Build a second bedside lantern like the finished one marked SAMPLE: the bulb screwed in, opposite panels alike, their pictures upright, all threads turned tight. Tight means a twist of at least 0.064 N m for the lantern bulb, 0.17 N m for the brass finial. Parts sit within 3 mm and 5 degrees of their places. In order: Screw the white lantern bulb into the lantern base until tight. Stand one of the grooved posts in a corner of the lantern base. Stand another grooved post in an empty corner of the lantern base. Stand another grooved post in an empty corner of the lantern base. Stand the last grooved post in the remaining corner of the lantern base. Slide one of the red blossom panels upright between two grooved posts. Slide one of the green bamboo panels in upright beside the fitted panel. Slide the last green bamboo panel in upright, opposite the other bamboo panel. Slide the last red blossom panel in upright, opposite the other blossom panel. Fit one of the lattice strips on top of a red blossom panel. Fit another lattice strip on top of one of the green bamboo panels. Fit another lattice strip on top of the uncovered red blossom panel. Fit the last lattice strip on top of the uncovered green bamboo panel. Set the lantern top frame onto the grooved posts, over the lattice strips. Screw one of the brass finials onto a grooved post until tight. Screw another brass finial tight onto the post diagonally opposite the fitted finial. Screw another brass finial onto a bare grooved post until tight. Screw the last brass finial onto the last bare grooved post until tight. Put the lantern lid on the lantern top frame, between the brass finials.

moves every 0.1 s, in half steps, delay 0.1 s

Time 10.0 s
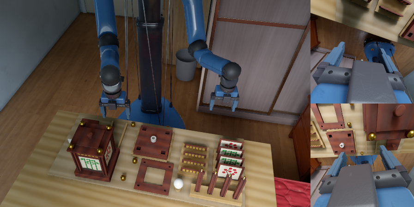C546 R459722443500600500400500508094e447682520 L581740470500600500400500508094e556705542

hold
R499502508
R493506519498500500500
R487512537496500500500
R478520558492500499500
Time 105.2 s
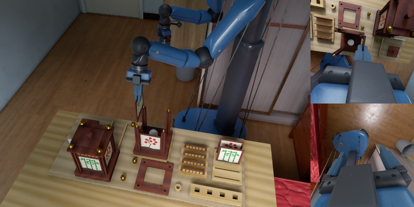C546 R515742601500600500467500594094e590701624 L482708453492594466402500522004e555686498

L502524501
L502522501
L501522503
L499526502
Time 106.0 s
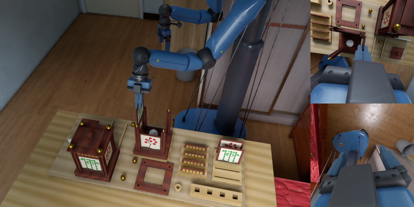C546 R515742601500600500467500594094e590701624 L482722454493594466402500522004e559688499

L500574500
L502572501
L502572501
L502572501
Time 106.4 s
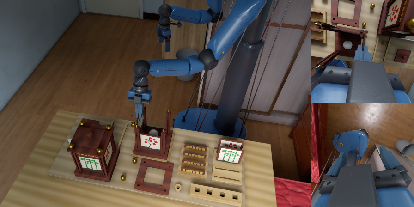C546 R515742601500600500467500594094e590701624 L482738454493594466402500522004e561690500

L500562500
L499548502
L499534502
L500522500
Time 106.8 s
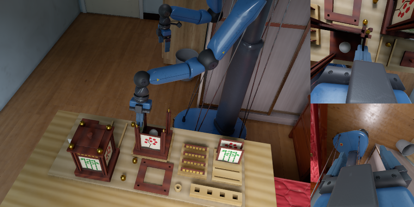C546 R515742601500600500467500594094e590701624 L482752454493594466402500522004e562690500

L502510501
hold
hold
hold
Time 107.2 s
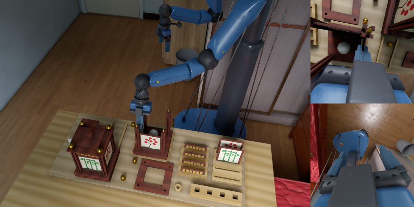C546 R515742601500600500467500594094e590701624 L482755454492594466402500522004e561690500

L500500500500500500518
hold
hold
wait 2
L500500500
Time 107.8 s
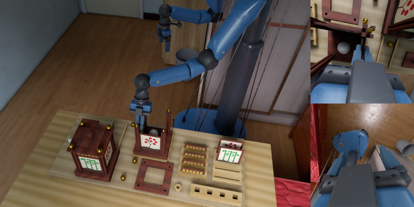C546 R515742601500600500467500594094e590701624 L482755454492594466402500522018e562690500

L500494500
L500482500
L503464499500502500500
L507444498
